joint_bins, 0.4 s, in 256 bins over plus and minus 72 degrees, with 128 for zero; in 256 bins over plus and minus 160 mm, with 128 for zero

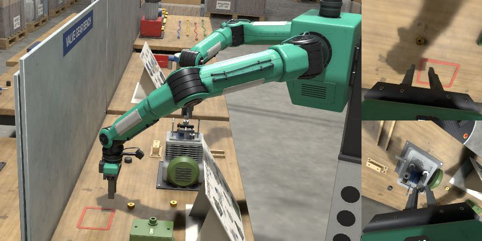R joints 84 2 -97 89 -97 82 -155, 510 127 276, 1 1 -100, -89 46 0, 20. L joints 77 48 -120 66 -81 50 39, 627 474 67, 0 0 -100, -38 92 0, 35. Torso joints 782. Base. Camera -214 1908 933, 36 -87 -34, -91 -41 6

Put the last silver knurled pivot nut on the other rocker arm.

124 127 125 126 125 125 128 0 128 128 128 128 128 128 128 82 128 128 128 128
